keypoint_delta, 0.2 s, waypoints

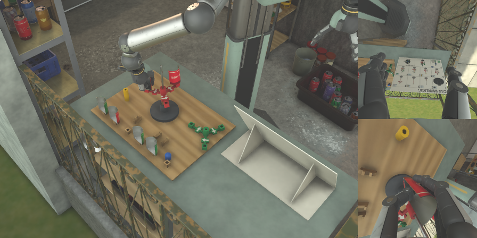R -141 1076 1174, 16 89 42, 22 -45 87, 0, tips 0 -6 143, 23 -1 144, 0 9 147, -23 1 145. L 549 784 1036, 0 100 0, 70 0 -71, 126, tips 0 76 145, 23 -74 147, 0 -74 147, -23 -74 147. Camera 1232, 0 75 67, 100 0 0

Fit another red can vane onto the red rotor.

R501510500501500500501499500t500503499i500498499m500487494r500497498 L500500500501500500501500500
